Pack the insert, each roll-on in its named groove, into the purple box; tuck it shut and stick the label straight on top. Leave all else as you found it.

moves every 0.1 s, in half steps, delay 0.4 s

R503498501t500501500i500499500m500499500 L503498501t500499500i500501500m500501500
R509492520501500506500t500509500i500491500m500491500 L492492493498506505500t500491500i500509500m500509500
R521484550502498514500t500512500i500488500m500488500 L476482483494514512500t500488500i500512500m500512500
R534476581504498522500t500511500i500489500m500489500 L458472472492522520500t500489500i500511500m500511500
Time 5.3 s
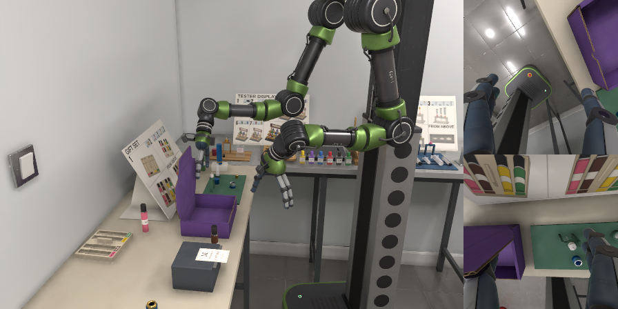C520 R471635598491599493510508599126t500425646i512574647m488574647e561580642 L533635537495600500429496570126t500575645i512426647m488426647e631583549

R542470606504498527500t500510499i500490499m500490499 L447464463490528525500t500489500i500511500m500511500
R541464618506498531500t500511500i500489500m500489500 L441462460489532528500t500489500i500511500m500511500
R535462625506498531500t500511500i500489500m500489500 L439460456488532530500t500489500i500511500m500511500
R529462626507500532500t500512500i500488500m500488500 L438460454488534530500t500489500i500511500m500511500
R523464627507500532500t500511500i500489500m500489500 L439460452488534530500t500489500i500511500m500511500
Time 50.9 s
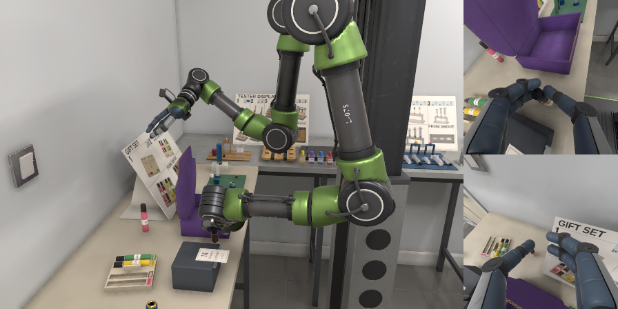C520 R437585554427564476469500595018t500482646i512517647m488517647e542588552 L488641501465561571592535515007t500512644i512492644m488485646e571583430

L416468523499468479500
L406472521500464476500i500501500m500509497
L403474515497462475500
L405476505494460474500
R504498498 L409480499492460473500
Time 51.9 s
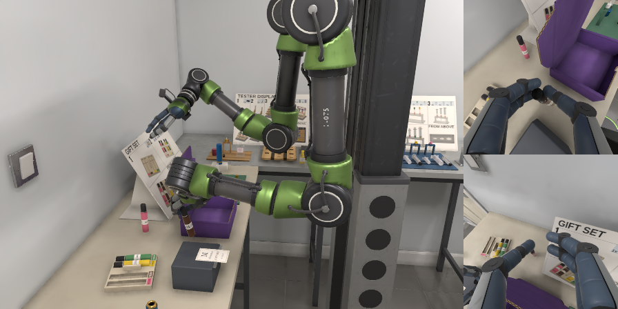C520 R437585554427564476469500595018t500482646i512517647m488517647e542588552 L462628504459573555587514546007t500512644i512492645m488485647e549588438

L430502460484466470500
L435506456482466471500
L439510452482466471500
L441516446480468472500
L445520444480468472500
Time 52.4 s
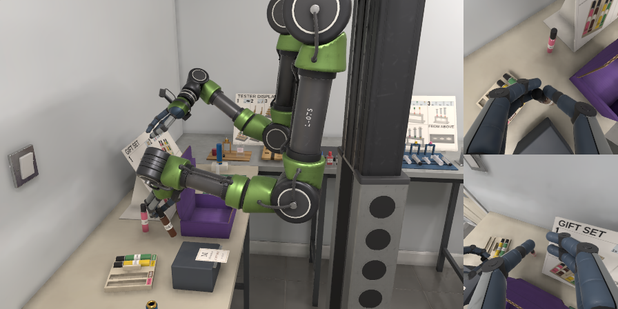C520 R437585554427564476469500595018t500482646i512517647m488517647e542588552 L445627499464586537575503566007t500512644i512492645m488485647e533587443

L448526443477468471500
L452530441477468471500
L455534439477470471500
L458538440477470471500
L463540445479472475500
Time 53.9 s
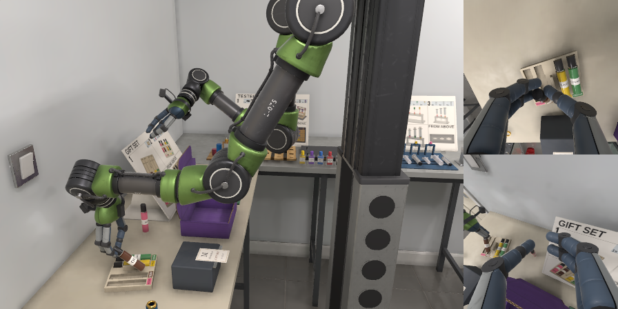C520 R437585554427564476469500595018t500482646i512517647m488517647e542588552 L422641472500600495533505594007t500513645i512493644m488485646e501578446

L496536497t500498499m500505498
L481544498i500499500
L469550499m500504499
L467552500t500496499m500506499
L480548501t500494498i500502499m500507498
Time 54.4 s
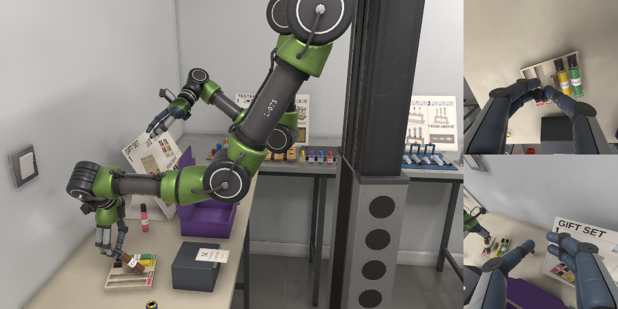C520 R437585554427564476469500595018t500482646i512517647m488517647e542588552 L422644472500600495534505594008t500513645i512491645m488485646e501577446

L496538500
L509532500
L513526500t500496499i500501500m500506498
L512518501t500497499i500499500m500505498
Li500499501
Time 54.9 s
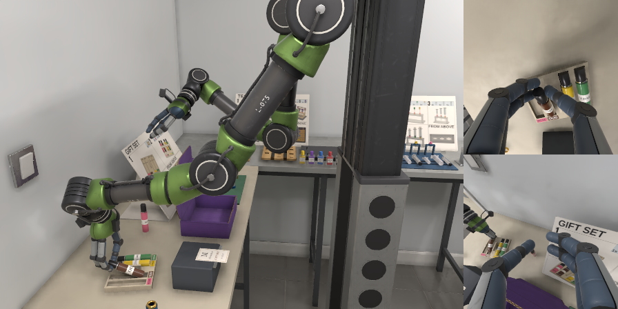C520 R437585554427564476469500595018t500482646i512517647m488517647e542588552 L417654472501600495534505594008t500513645i512491645m488485647e492572447

Lt500498500i500498501m500504499
Lt500499500
Lm500504499
L504500498m500503499
Lt500499500m500502499
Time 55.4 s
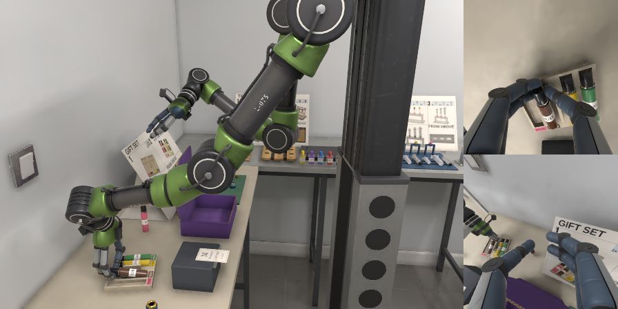C520 R437585554427564476469500595018t500482646i512517647m488517647e542588552 L418659472500600495534505594008t500513645i512491645m488485646e493573447

L504498498t500499500m500501500
L504492498t500502500i500499500m500499500
L504480498t500503500i500497500m500497500
L502460499t500504500i500496500m500497500
L502436499
L502434499t500502500i500497500m500499500
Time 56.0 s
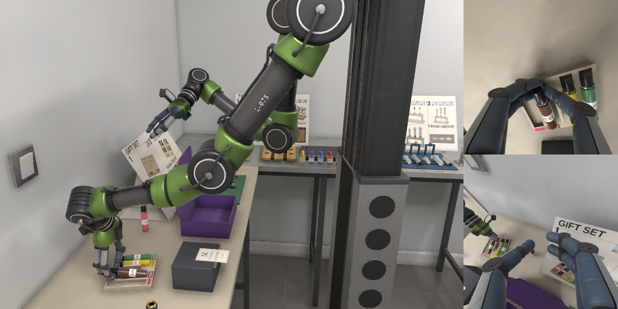C520 R437585554427564476469500595018t500482646i512517647m488517647e542588552 L418658472500600495534505594009t500513646i512490646m488484647e493573447

L502452499i500497501m500501500
Lt500501500
hold
Li500499500
Li500499500
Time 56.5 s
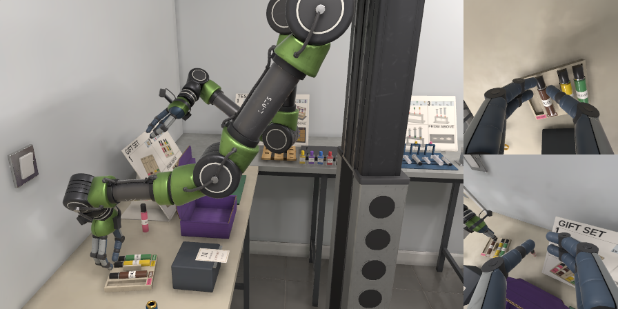C520 R437585554427564476469500595018t500482646i512517647m488517647e542588552 L418649472500600495534505594017t500517646i512485646m488481647e496575447

L504498503500502500500t500504500i500495500m500497500
L507492514503510507500t500512500i500487500m500489500
L512486530509518514500t500516500i500484500m500485500
L517482545513528518500t500512500
L519480553515532522500
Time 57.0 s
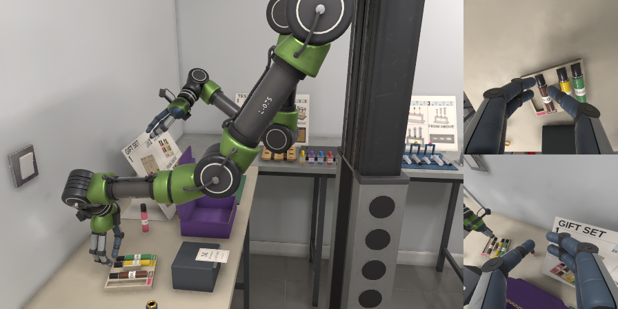C520 R437585554427564476469500595018t500482646i512517647m488517647e542588552 L418648472500600495534505594019t500519646i512483647m488482647e496575447

L520478557516534524500
L521478559517536525500
L520476559517536525500
L519478558517536525500
L520478559517536525500
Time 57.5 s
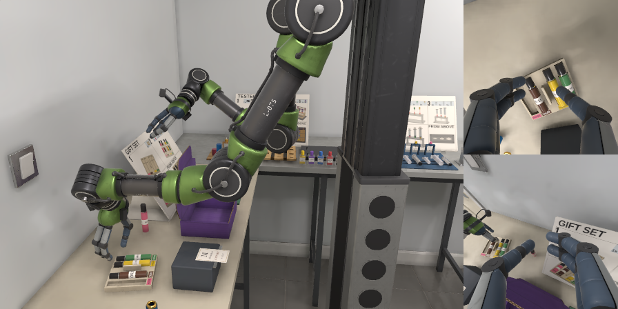C520 R437585554427564476469500595018t500482646i512517647m488517647e542588552 L421644481488599503550503587049t500534646i512467647m488467647e503578448

L519480558517536525500
L519480558517536525500
L519482558517536525500
L519480558517536525500
L519484558517536525500
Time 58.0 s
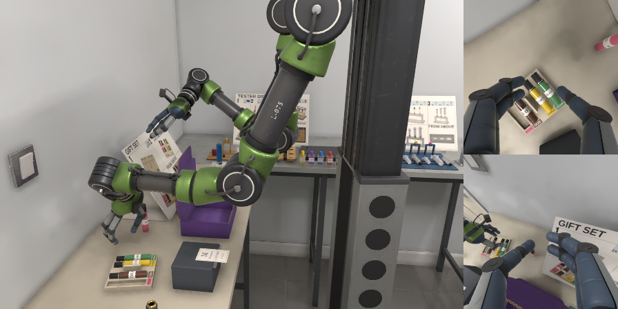C520 R437585554427564476469500595018t500482646i512517647m488517647e542588552 L424640494473594520570505571050t500534646i512467647m488467647e510581449

L518484556517536525500
L517486554517536525500
L517486554517536525500
L517488554517536525500
L517490554517536525500
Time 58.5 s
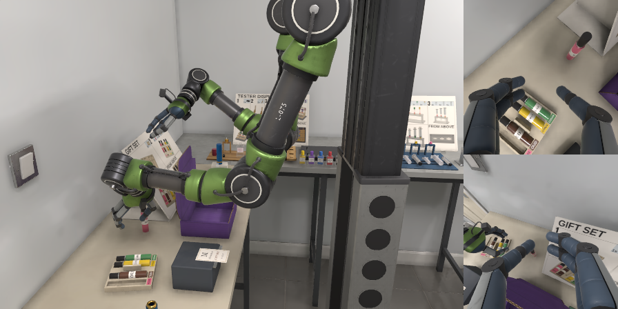C520 R437585554427564476469500595018t500482646i512517647m488517647e542588552 L427636506464585538584512552050t500534646i512467647m488467647e514583449

L517492554517536525500
L514494553517536525500
L513496549517536525500
L512498543515532522500
L510498535511526519500
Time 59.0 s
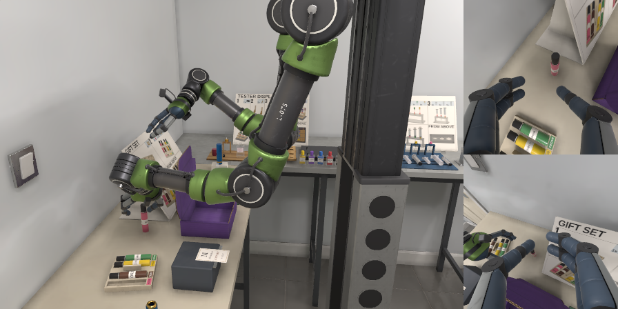C520 R437585554427564476469500595018t500482646i512517647m488517647e542588552 L430634518462573556592523532050t500534646i512467647m488467647e515583450

L506498522
hold
L504498503
hold
hold
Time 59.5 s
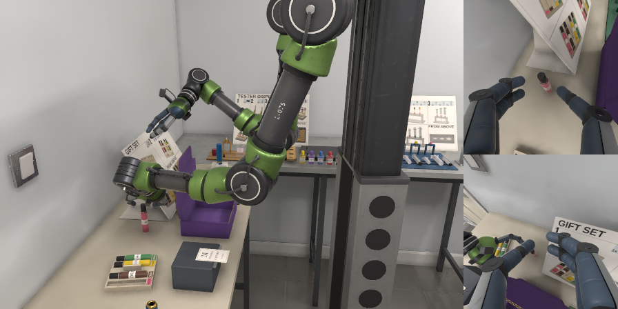C520 R437585554427564476469500595018t500482646i512517647m488517647e542588552 L432633527465562570593535515050t500534646i512467647m488467647e514582452

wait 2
L495512513t500495500i500504500m500505500
L491526528t500488500i500512500m500513500
L486534540t500487500i500512500
L485536543t500487500i500512500m500513500
L485532538i500509500m500505500
L489526532t500496498i500504499m500505498
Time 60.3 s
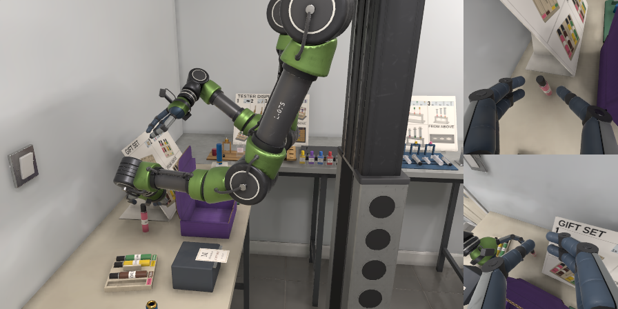C520 R437585554427564476469500595018t500482646i512517647m488517647e542588552 L431634528466562571593535514046t500532646i512469647m488469647e512582453

L493516519t500496500i500503500m500505500
L497508508t500498499m500502499
Lt500495499i500503499m500503499
Lt500493497i500506498m500505498
Lt500493497m500506498
